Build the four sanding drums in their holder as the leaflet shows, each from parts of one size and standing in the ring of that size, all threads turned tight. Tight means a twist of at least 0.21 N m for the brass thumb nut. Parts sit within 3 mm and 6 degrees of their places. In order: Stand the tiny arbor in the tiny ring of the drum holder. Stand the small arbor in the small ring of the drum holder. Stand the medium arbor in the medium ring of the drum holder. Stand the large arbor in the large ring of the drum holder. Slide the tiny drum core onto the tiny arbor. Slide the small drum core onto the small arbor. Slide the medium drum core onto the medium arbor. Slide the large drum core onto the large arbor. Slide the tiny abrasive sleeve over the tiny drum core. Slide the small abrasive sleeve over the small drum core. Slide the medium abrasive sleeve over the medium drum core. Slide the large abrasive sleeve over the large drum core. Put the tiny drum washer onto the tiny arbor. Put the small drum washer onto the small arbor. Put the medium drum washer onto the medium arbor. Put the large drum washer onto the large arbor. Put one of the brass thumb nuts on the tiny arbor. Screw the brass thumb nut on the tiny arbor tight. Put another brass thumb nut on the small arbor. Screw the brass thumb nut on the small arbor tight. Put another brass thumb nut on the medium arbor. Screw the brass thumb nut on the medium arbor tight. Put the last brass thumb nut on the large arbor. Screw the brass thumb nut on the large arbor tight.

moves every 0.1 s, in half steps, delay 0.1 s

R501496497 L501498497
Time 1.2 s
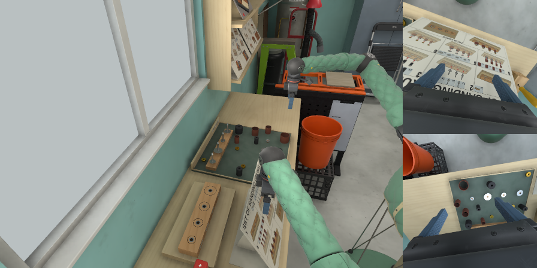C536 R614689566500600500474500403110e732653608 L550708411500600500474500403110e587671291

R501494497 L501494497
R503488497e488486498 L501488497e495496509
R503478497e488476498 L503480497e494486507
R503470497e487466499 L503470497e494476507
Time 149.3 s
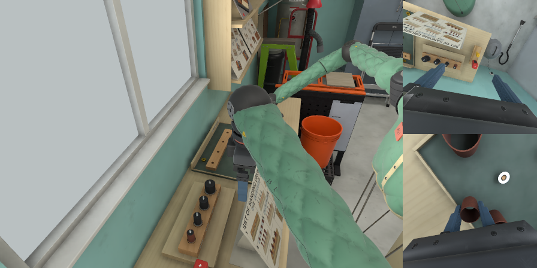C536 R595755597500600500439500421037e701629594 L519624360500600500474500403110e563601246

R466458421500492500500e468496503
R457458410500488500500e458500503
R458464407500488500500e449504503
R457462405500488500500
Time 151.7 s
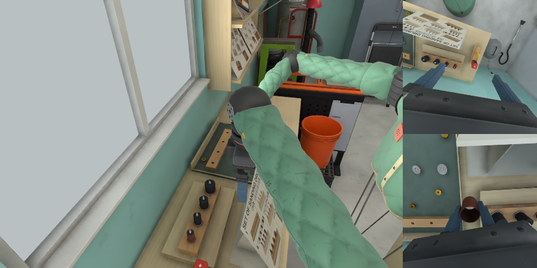C536 R532719480500600500486500401037e615629573 L519625360500600500474500403110e563601246

R434496419498490501500e409510426
R434496419498488501500e412506423
R435496421501488502500
R434496419501488502500
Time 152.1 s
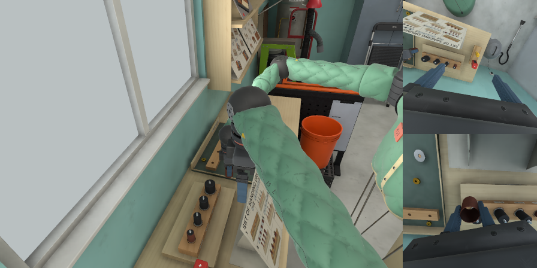C536 R518719464500600500494500400037e596630558 L519624360500600500474500403110e563600246

R434498418499488503500
R434498419499488503500
R435496421500488500500
R436498423500490500500
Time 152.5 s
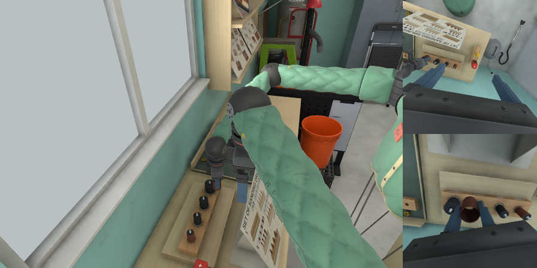C536 R501719443500600500504500400037e581632541 L519625360500600500474500403110e563600246

R438500422499490503500
R439504424499488503500
R445506433501488502500
R456510445501490502500
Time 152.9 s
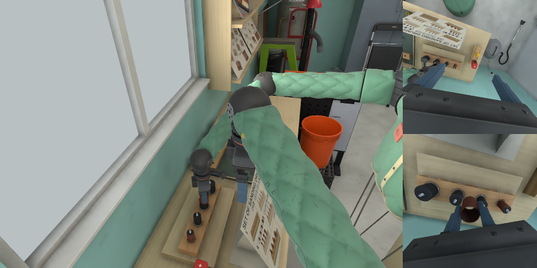C536 R487721426500600500513500401037e569635522 L519625360500600500474500403110e563600246

R466514458499490503500
R479518476498492501500
R491516489500494500500
R498508496
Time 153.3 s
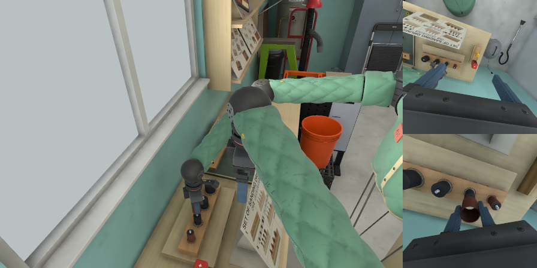C536 R480725418500600500519500402037e564638510 L519625360500600500474500403110e563600246

hold
hold
hold
hold
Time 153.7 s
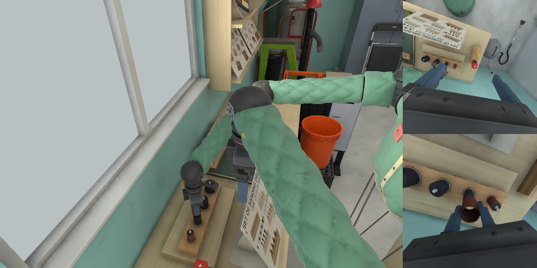C536 R479725417500600500520500402037e563639508 L519624360500600500474500403110e563600246

R504498505
R505498507
hold
hold
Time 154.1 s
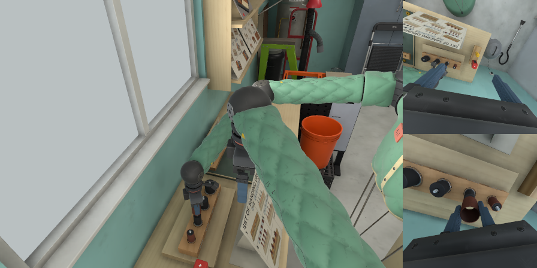C536 R479726418500600500520500402037e564639509 L519625360500600500474500403110e563600246

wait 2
R503498501
R502502504
R502504504
R503506503
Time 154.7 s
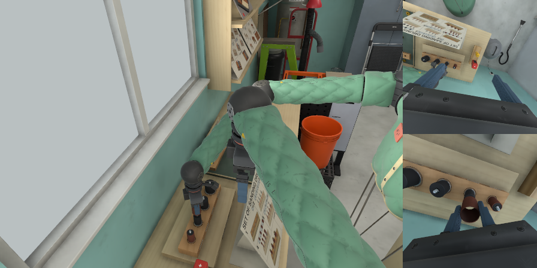C536 R479726418500600500520500402037e564639509 L519625360500600500474500403110e563600246

R503508501
R503508501
R503508501
R503508503
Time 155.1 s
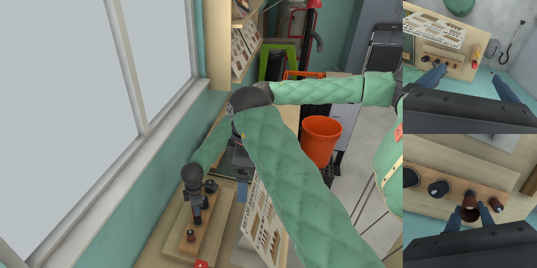C536 R479728418500600500520500402037e564640509 L519625360500600500474500403110e563600246

R503508503498504501500
R503506503498514501500
R503504501500518500500
R503504501500508500500
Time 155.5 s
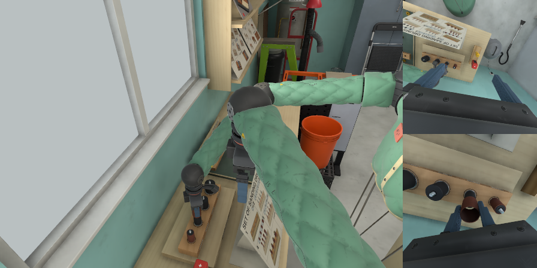C536 R479731418499600499516500401037e564642509 L519625360500600500474500403110e563600246

R504504500500494500500
R503502501500484500500
R503500501500478500500
R503502501500478500500
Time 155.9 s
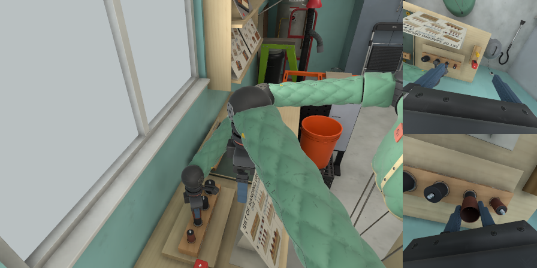C536 R479732418500600500517500402037e564642508 L519625360500600500474500403110e563600246

R503504501500482500500
R503506503500496500500
R503506503501510502500
R503506501501520502500
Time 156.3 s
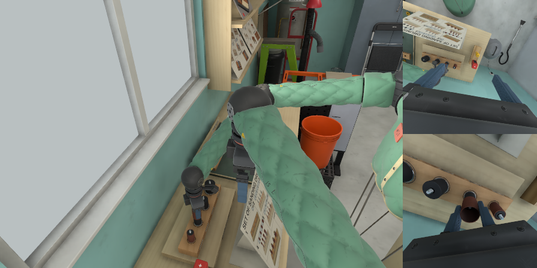C536 R479734418500600500528500404037e564643508 L519625360500600500474500403110e563600246

R503508501500524500500
R503508501498522501500
R503508501498514501500
R503508503500500500500
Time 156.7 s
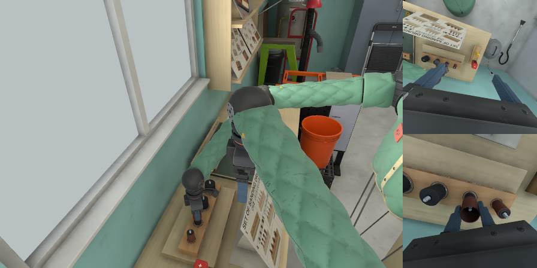C536 R479736418499600500513500401037e564645507 L519625360500600500474500403110e563600246

R503508503500486500500
R503508501500478500500
R503508501500476500500
R503508501500482500500
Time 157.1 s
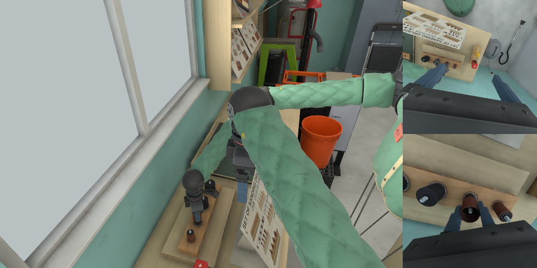C536 R479739418500600500520500402037e564646507 L519624360500600500474500403110e563600246

R503508501500492500500
R503508501500504500500
R503508501501514502500
R503506501501522502500
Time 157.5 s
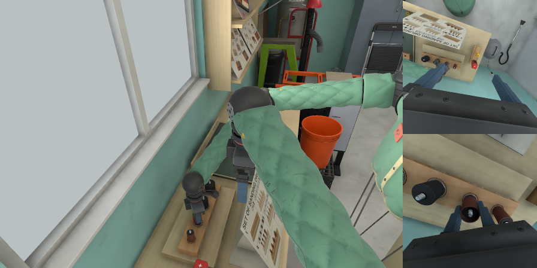C536 R479741418500600500527500404037e564647506 L519625360500600500474500403110e563600246

R503506501500524500500
R503508501500516500500
R503508501500508500500
R503504501500504500500
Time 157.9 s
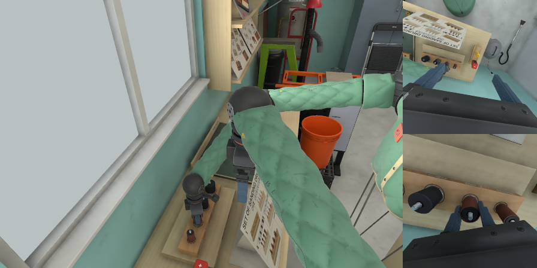C536 R479744418500600500512500401037e564649506 L519624360500600500474500403110e563600246

hold
hold
R503500501500500500514
hold
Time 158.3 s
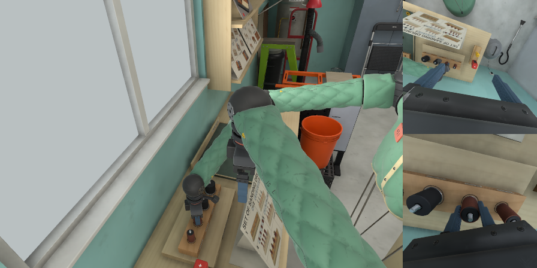C536 R479744418500600500510500401037e564649505 L519624360500600500474500403110e563600246

hold
hold
hold
R505496502
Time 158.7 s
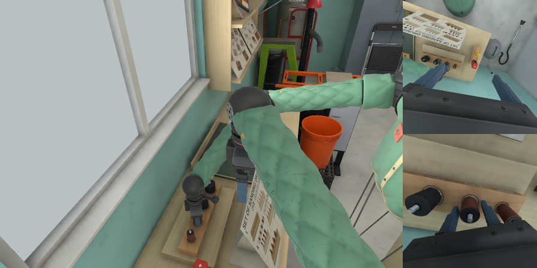C536 R479745418500600500510500401051e564650505 L519625360500600500474500403110e563600246

hold
hold
hold
R503480501
R503460501
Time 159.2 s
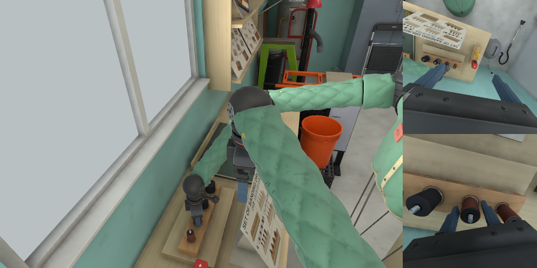C536 R479745418500600500510500401051e564650505 L519624360500600500474500403110e563600246

R503436501e491470495
R504424505
R516436526500502500500
R530458548500504500515
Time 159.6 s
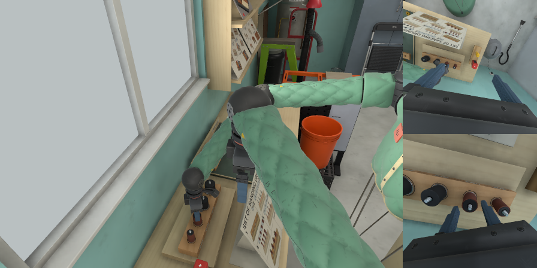C536 R480733418500600500511500401051e564642508 L519625360500600500474500403110e563600246

R544478570500506500500
R554484588500508500500
R559492595500510500500
R558494593499510498500
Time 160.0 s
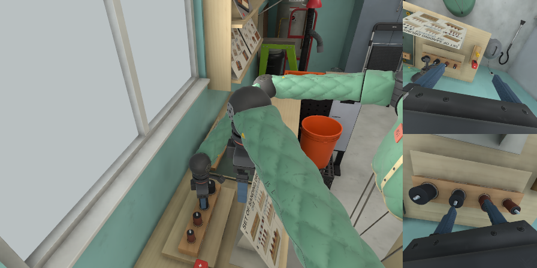C536 R488727433499600500506500400066e571637524 L519625360500600500474500403110e563600246

R557496591499510498500
R557498591500510500500
R558500595500510500500
R555498592499510498500
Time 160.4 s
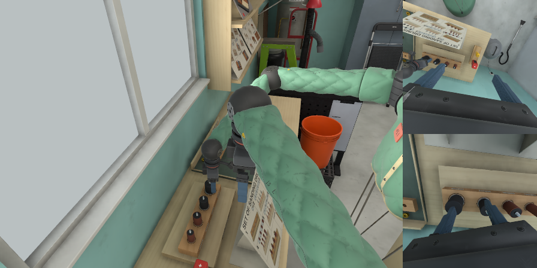C536 R500726453499600500498500400066e583636544 L519624360500600500474500403110e563600246

R556498594499510498500e557494560
R558498595500510500500
R558498593500510500500
R556498593500510500500
